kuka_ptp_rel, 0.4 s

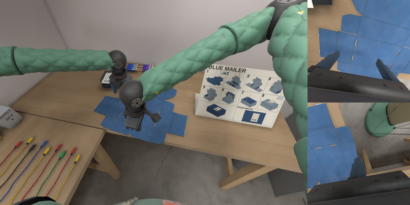R joints 100 17 -111 132 -95 71 37, 443 81 146, 0 0 -100, -98 22 0, 0. L joints 89 49 -102 116 84 -79 52, 679 190 121, 0 0 -100, -27 -96 0, 110. Torso joints 759. Base. Head 2 48. Camera 143 6 656, 66 2 -75, 3 -100 0

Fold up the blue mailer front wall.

R: PTP_REL {A1 -1.78, A2 -1.02, A3 -1.33, A4 0.11, A5 -2.66, A6 -0.13, A7 4.41}
